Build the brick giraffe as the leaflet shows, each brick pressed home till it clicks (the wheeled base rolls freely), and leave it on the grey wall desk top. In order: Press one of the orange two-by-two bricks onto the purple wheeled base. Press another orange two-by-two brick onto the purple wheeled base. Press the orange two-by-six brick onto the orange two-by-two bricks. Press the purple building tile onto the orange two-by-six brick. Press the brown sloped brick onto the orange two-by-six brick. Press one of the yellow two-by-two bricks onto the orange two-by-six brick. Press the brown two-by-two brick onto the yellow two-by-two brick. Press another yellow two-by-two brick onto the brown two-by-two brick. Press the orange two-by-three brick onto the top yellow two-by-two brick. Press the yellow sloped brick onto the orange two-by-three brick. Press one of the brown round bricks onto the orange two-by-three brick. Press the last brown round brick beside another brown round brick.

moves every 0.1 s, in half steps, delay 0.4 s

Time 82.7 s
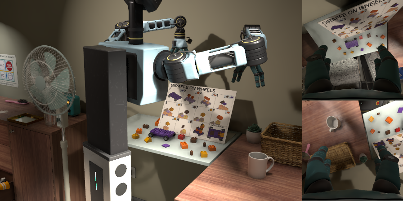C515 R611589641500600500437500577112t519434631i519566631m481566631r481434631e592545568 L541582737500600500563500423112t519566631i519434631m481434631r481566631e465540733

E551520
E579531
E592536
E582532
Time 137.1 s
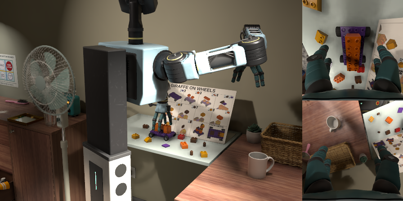C515 R611589641500600500437500577112t519434631i519566631m481566631r481434631e592545568 L518668720500600500555500584112t519566631i519435632m481435631r481565632e454574738

L520440475497508497500t500488498i500511499m500512498r500490500e503476503
L539436447493516492500t500489493i500511495m500511494r500490496e520474503
L549458417490524488500t500486485i500512488m500512487r500490490
L549496394489528484500t500485483i500517482m500516483r500486484
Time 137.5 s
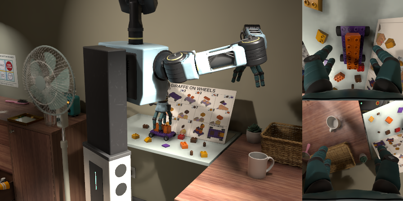C515 R611589641500600500437500577112t519434631i519566631m481566631r481434631e592545568 L518666720500600499554500584091t519553631i519446631m481446631r481554632e454573738

L535536384487530483500t500488487i500514485m500514485r500485484
L518566382487528483500t500495495i500507492m500505494r500488488
L499578390488526487500t500498497i500504495m500503495r500495494
L486580402488520489500t500500499i500500499m500500499r500501501
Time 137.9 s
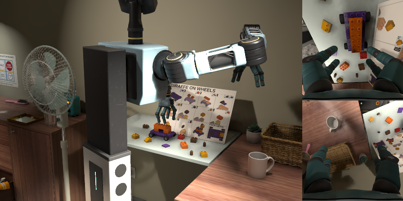C515 R611589641500600500437500577112t519434631i519566631m481566631r481434631e592545568 L524658712504600496562500579059t519536621i519461625m481462624r481541626e456570738

L481570420491516492500t500497498i500505498m500506497r500497500
L480554437494510493500t499500500i500501499m500501499r500499498
L483536457t500497499i500504498m500504498r500495497
L490520472t500501500i500499499m500499500r500500498
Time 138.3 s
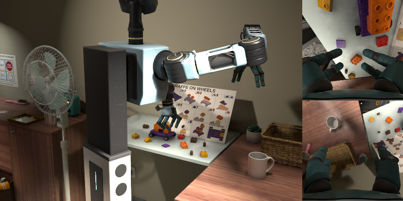C515 R611589641500600500437500577112t519434631i519566631m481566631r481434631e592545568 L527667693511599488573500568039t519527612i519472613m481472613r481528613e463576736

Li500499500
Lt500502501
hold
L498500499
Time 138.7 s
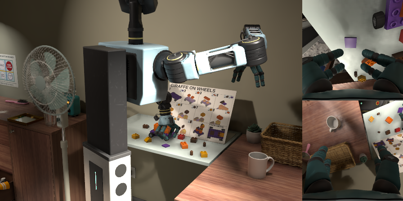C515 R611589641500600500437500577112t519434631i519566631m481566631r481434631e592545568 L525676683513598485577500564034t518525611i519475611m481475611r481526612e466583734

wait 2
L498508499498502501500e508496500
L498518499
L498532499
L499540498
L499540498
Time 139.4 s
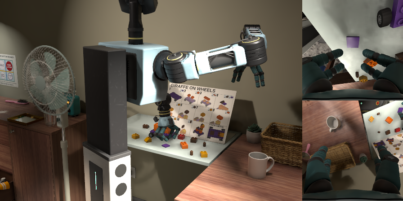C515 R611589641500600500437500577112t519434631i519566631m481566631r481434631e592545568 L524677682513598484577500564037t518527611i519474611m481474611r481527611e466584733

L498534501
L498524501
L498514501
hold
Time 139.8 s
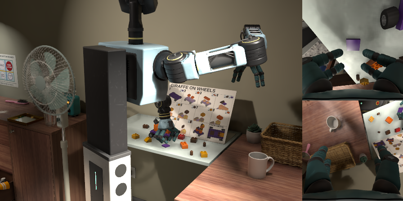C515 R611589641500600500437500577112t519434631i519566631m481566631r481434631e592545568 L524681682513598483578501563037t518527611i519474611m481474611r481527611e468585732

L498502499
hold
hold
Lt500497498i500503498m500502498r500497498
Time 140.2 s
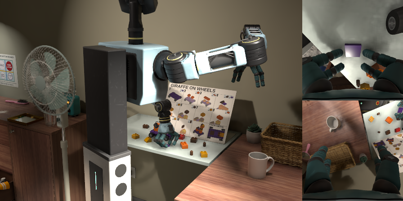C515 R611589641500600500437500577112t519434631i519566631m481566631r481434631e592545568 L524686682513598483578501563037t518527611i519474611m481474611r481527611e469588731

hold
Lt500497498m500503498r500497498
Lt500496499i500503499m500504499r500497499
Lt500495500i500505500m500504500r500495500
Lt500495500i500505500m500505500r500495500
Lt500495500i500505500m500505500r500495500
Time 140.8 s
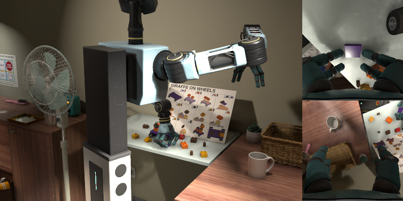C515 R611589641500600500437500577112t519434631i519566631m481566631r481434631e592545568 L524686682513598484578500563033t518525610i519475610m481475610r481525610e469588731

Lt500501500i500499500m500505500r500495500
Lm500505500r500495500
Lm500505500r500495500
Lm500505500r500495500
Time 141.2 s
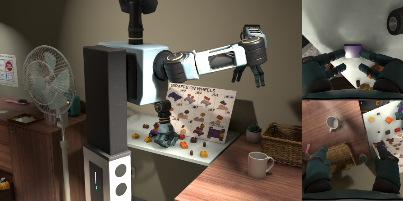C515 R611589641500600500437500577112t519434631i519566631m481566631r481434631e592545568 L524686682513598483578500563025t518520609i519479609m481479609r481521609e469588731

Lm500505500r500495500
Lm500505500r500495500
L498502499m500505500r500495500
Lm500505500r500495500
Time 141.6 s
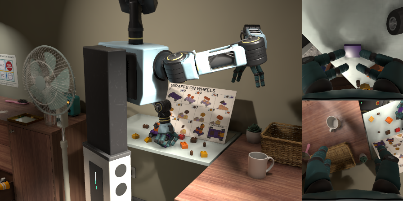C515 R611589641500600500437500577112t519434631i519566631m481566631r481434631e592545568 L524686682513598483578501563026t518521609i519478609m481485609r481515609e469588731

Lm500505500r500495500
Lt500499499i500502499m500501499r500499499
Lt500497498i500505497m500502497r500498497
hold
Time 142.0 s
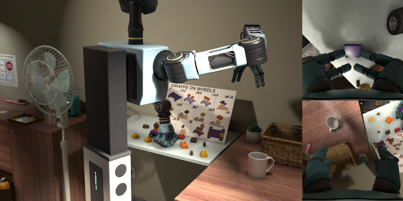C515 R611589641500600500437500577112t519434631i519566631m481566631r481434631e592545568 L524686682513598483578501563027t518521609i519478609m481490609r481509609e469588731

Lt500497499i500504498m500503497r500497497
Li500503500
Lm500502499r500498499
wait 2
Li500503499m500503499r500497499
hold
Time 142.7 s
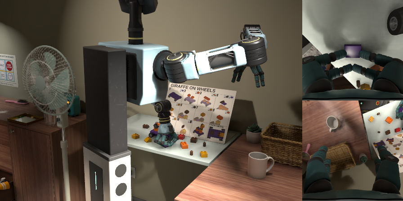C515 R611589641500600500437500577112t519434631i519566631m481566631r481434631e592545568 L524686682513598484578500563022t518519608i519481608m481494608r481506608e469588731

hold
L500496500t500498500i500503499m500503498r500497498
L498486501t500497499i500504498m500504497r500496497
L498460507499498498500m500505497r500495497
L497432518499494498500t500496498i500506497m500506496r500495496
L494408543500488500500r500494496
L491398571500480500500t500495498i500507497m500506496
L488402603500474500500i500508496m500507495r500493495e424430526
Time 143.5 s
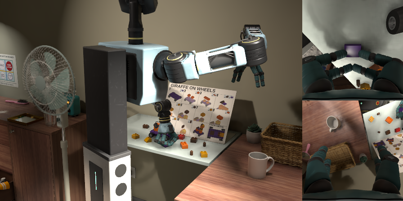C515 R611589641500600500437500577112t519434631i519566631m481566631r481434631e592545568 L524685682513598483578501563020t518518608i519482608m481494608r481506608e469588731

L488412622500470500500t500494497i500509495r500492494
L487430627498468501500i500510494m500508494
L489448620498470501500
L490472601500476500500
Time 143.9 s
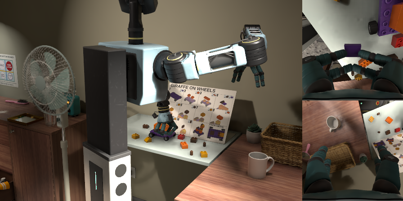C515 R611589641500600500437500577112t519434631i519566631m481566631r481434631e592545568 L524671690515598485573500569020t518518608i519482608m481494608r481506608e462581735

L493490575501482502500
L494504545501488502500t500495497i500508495m500507495r500493495
L496508522t500497498i500505497m500504497r500496497
L498506507t500497499i500504498m500503498r500497498
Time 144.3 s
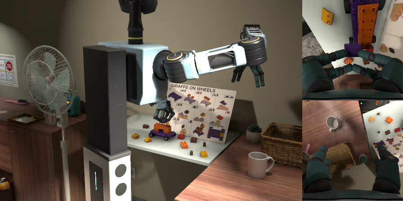C515 R611589641500600500437500577112t519434631i519566631m481566631r481434631e592545568 L522660710517598487560500580020t518518608i519482608m481494608r481505608e449572738

hold
L500500500502500499500
hold
hold
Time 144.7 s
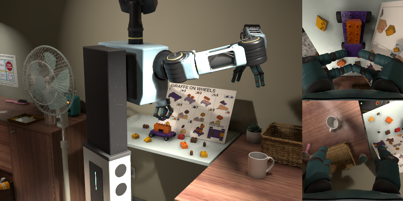C515 R611589641500600500437500577112t519434631i519566631m481566631r481434631e592545568 L522660717517598488555501584020t518518608i519482608m481494608r481506608e445571738

L498498499
L498504499
L499514498499502498500
L499520498
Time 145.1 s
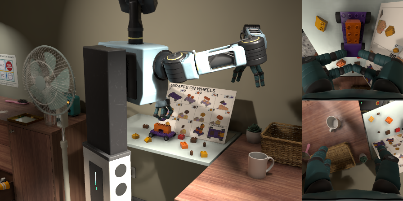C515 R611589641500600500437500577112t519434631i519566631m481566631r481434631e592545568 L522660718517598488555500584020t518518609i519482609m481494608r481506608e445571738

L499520498
L499514498499500498500
hold
hold
hold
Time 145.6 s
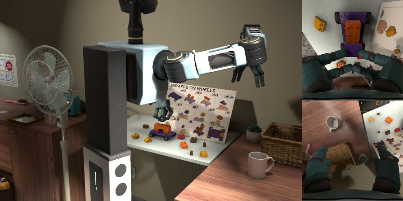C515 R611589641500600500437500577112t519434631i519566631m481566631r481434631e592545568 L522662718518598488555500583020t518518609i519482609m481494608r481506608e446572738

hold
hold
L500504500
L500510500
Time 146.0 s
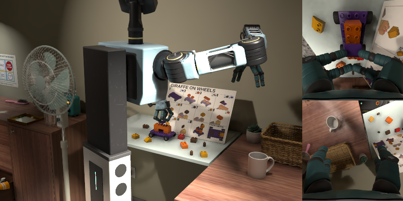C515 R611589641500600500437500577112t519434631i519566631m481566631r481434631e592545568 L522664718518597488555500583020t518518609i519482609m481494608r481506608e446573737

L499512498498500501500
L499512498
L498510499
L498510499
L498512499
L498514499
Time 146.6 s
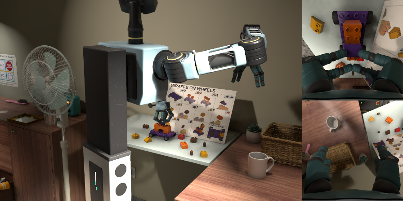C515 R611589641500600500437500577112t519434631i519566631m481566631r481434631e592545568 L522666718518597487555501583020t518518609i519482609m481494608r481506608e447573737

L498518499i500505497m500504497
L498522499i500506497m500505497r500495497
Lt500496498i500507497m500506496r500494496
L498514499i500508496m500507495r500493495
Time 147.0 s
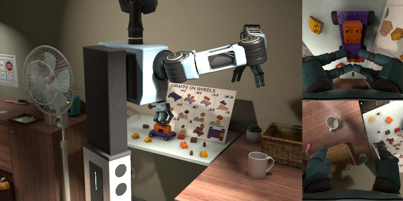C515 R611589641500600500437500577112t519434631i519566631m481566631r481434631e592545568 L522667718518597487555501583020t518518608i519481608m481494608r481506608e447574737

L498506499t500495498i500509496m500508494
L496496499t500494498i500510496r500492494
L496494499m500508494
hold
